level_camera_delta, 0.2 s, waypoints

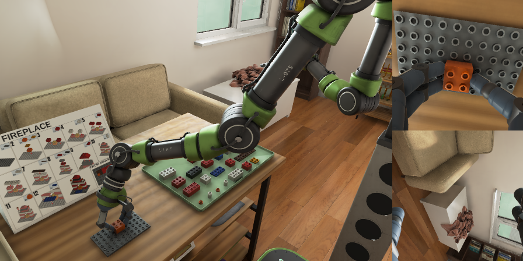R 383 482 1389, -45 50 74, -34 -86 38, 126, tips 0 -75 146, 12 74 147, -12 74 147. L -218 723 654, 5 100 2, -65 5 -76, 28, tips 0 22 144, 12 -22 146, -12 -23 146. Base. Camera 751, 2 50 87, 100 -4 0

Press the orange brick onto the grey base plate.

R499500500t500500500i500500500m500500500 L500497499500500500504t500502500i500497500m500497500 B500500500
